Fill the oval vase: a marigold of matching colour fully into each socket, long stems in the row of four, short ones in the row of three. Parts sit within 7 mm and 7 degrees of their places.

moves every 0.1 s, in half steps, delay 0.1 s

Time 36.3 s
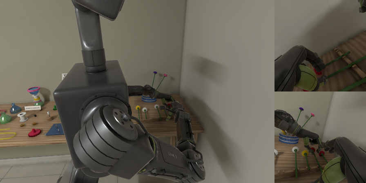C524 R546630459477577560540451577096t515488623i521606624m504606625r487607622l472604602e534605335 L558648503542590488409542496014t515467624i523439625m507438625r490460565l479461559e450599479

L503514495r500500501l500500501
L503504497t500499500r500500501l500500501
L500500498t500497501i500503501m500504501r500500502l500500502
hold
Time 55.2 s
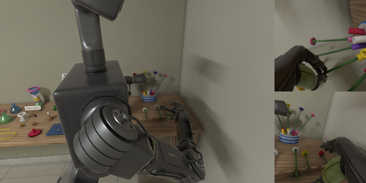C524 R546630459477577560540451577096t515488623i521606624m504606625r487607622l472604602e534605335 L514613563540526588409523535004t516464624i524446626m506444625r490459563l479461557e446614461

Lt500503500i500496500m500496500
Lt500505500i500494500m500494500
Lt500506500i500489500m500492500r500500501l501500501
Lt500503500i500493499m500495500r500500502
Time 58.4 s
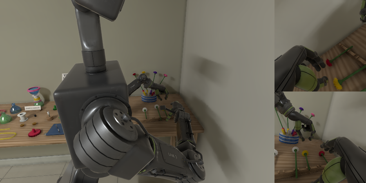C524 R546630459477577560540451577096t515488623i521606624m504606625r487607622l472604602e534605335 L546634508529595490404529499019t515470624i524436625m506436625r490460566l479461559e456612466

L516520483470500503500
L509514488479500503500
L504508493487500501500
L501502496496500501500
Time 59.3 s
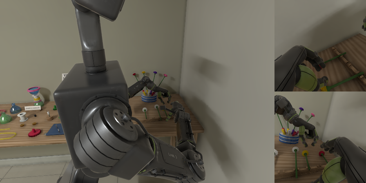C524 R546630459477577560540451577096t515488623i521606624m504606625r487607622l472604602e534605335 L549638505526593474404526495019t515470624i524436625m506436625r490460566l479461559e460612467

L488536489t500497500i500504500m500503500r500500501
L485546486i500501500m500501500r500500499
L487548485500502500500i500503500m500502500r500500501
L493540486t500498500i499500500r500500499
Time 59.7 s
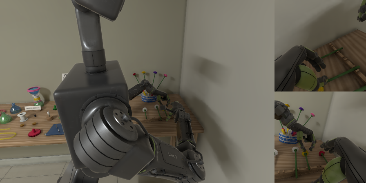C524 R546630459477577560540451577096t515488623i521606624m504606625r487607622l472604602e534605335 L547647503526593474404526495015t516468624i524438625m506438625r490460566l479461559e458615464

L498526489t499500500i500499500m500501500r500500501
L501514494t500498500i500501500m500501500r500500499
L501504496t500496500i500504500m500505500r500500501
L501500496
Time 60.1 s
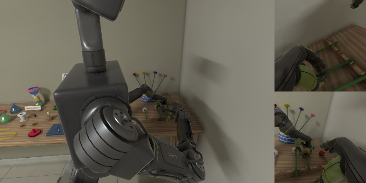C524 R546630459477577560540451577096t515488623i521606624m504606625r487607622l472604602e534605335 L547652501526593474404526496013t515467624i524438625m506439625r490460566l479461559e459616462

Lt500496500i500504500m500505500
L499498498t499496500i500504500m500505500
Lt499501500i500504500m500501500
Li500505500
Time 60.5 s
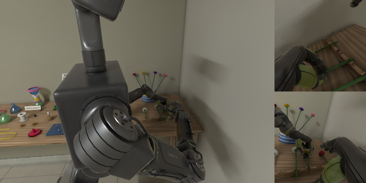C524 R546630459477577560540451577096t515488623i521606624m504606625r487607622l472604602e534605335 L547653501526593474404526496004t515463625i524444625m507444626r490460566l479461559e459616462

Lt500496499i500501500m500503499
Lt501494499r500500498l500500499
hold
Lt500496499r500500498l500500498
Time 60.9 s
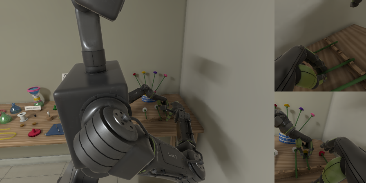C524 R546630459477577560540451577096t515488623i521606624m504606625r487607622l472604602e534605335 L547653501526593474404526496003t515463625i524445626m507445626r490460566l479461559e459616462

L499498498r500499498
hold
hold
L496490499
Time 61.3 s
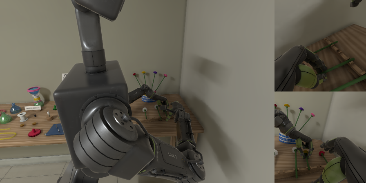C524 R546630459477577560540451577096t515488623i521606624m504606625r487607622l472604602e534605335 L547653501526593474404526496003t515463625i524444626m507445626r490459563l479461557e459616462

L492478500502500499500e499500498
L486464499509502496500
L480458497514506493500
L475456500523508491500
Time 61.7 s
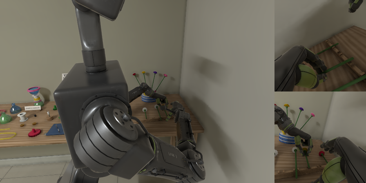C524 R546630459477577560540451577096t515488623i521606624m504606625r487607622l472604602e534605335 L544647502528594479404528499003t515463625i524444626m507445626r490459563l479461557e455616461

L471454501530510487500
L467456500532510485500
L465456502533508483500
L462456503533504483500
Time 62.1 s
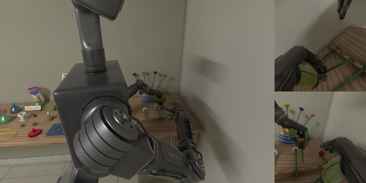C524 R546630459477577560540451577096t515488623i521606624m504606625r487607622l472604602e534605335 L539639503535594496407535511003t515463625i524444626m507445626r490459563l479461557e449616460

L457454506533500483500
L455454510531498483500
L452454513531496481500
L451454517531492481500
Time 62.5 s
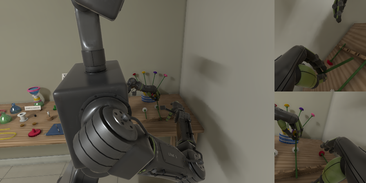C524 R546630459477577560540451577096t515488623i521606624m504606625r487607622l472604602e534605335 L530629506547587518412543521003t515463625i524444626m507445626r490459563l479461557e439617453

L450454521531488483500
L451456525529484482500
L450460527527480484500
L454466530524476485500
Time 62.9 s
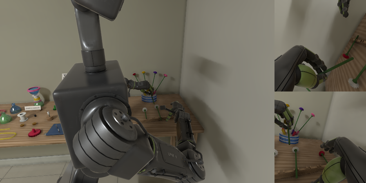C524 R546630459477577560540451577096t515488623i521606624m504606625r487607622l472604602e534605335 L520619512554573542416549522003t515463625i524444626m507445626r490459563l479461557e433619444

L457470533524474487500
L461474534523472489500e513518462
L467476535521470491500
L471482534518468494500
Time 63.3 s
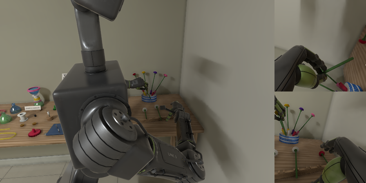C524 R546630459477577560540451577096t515488623i521606624m504606625r487607622l472604602e534605335 L510613521548558566417554513003t515463625i524444626m507445626r490459563l479461557e434623433

L476484533517466496500
L478488534517466498500
L482490533516466500500
L486494532514464501500
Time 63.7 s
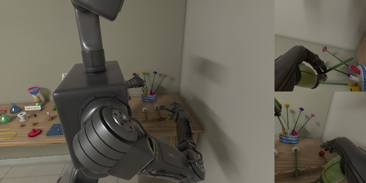C524 R546630459477577560540451577096t515488623i521606624m504606625r487607622l472604602e534605335 L504610528532549581416554500003t515463625i524444626m507445626r490459563l479461557e439626429

L491498529514464503500
L493500527513464505500
L494500525513464507500
L494500525511464507500
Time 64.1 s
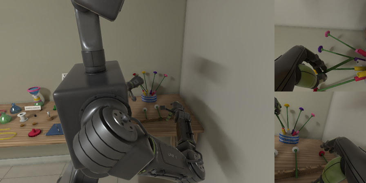C524 R546630459477577560540451577096t515488623i521606624m504606625r487607622l472604602e534605335 L501610536505540591417552481003t515463625i524444626m507445626r490459563l479461557e459630422

L496502524510464509500e587496482
L499506522510466511500e581490487
L499506522511468513500e598484486
L498508524508472510500e601478491
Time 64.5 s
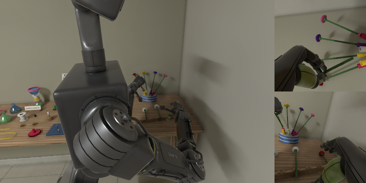C524 R546630459477577560540451577096t515488623i521606624m504606625r487607622l472604602e534605335 L500611542478533592420548464003t515463625i524444626m507445626r490459563l479461557e479628419

L501510523506478508500e582476501
L500508518505486505500
L499506512501494502500
L496500507
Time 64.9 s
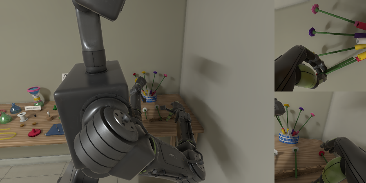C524 R546630459477577560540451577096t515488623i521606624m504606625r487607622l472604602e534605335 L500613546467529590423546457003t515463625i524444626m507445626r490459563l479461557e490625419

hold
hold
hold
L501500496497500503500
L503502495495502505500
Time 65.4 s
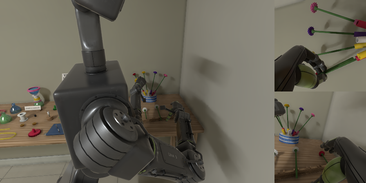C524 R546630459477577560540451577096t515488623i521606624m504606625r487607622l472604602e534605335 L500613547467529590423546456003t515463625i524444626m507445626r490459563l479461557e491624420

L505502497495502505500
L505502497495502505500
L503502497495502503500
L500500498498500501500
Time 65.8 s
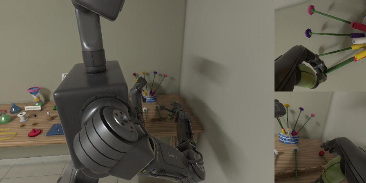C524 R546630459477577560540451577096t515488623i521606624m504606625r487607622l472604602e534605335 L501615547467532589420541456003t515463625i524444626m507445626r490459563l479461557e494623420

L500502498
L502506499
L502508499
L502504500
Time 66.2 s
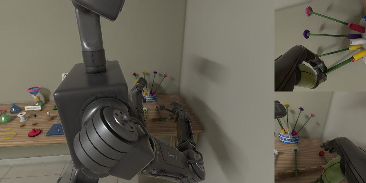C524 R546630459477577560540451577096t515488623i521606624m504606625r487607622l472604602e534605335 L501616547466532589420540455003t515463625i524444626m507445626r490459563l479461557e494623420

hold
hold
hold
hold
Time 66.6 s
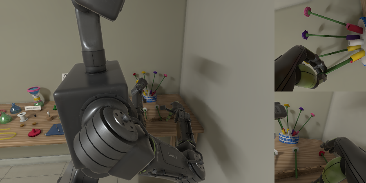C524 R546630459477577560540451577096t515488623i521606624m504606625r487607622l472604602e534605335 L502617547466532589420540455003t515463625i524444626m507445626r490459563l479461557e494623420

hold
L499498498
hold
hold
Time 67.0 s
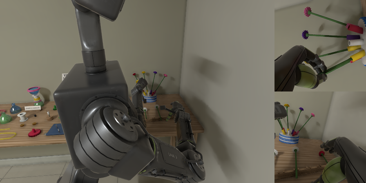C524 R546630459477577560540451577096t515488623i521606624m504606625r487607622l472604602e534605335 L502617547466532589420540455003t515463625i524444626m507445626r490459563l479461557e494623420

L500504498i499502499m499503498
L504512499t500497499
L508518502
L510520502i500501499m500502499
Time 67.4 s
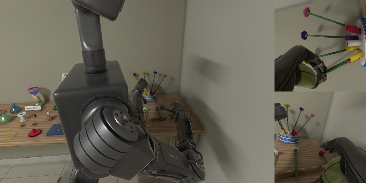C524 R546630459477577560540451577096t515488623i521606624m504606625r487607622l472604602e534605335 L502618547466532589420540455003t515463625i523444625m506446625r490459563l479461557e494623420

L508516502
L506512501t500497500m500501500
L502506499t500499500i500501500
L500502498t500501500i500499501m500499500
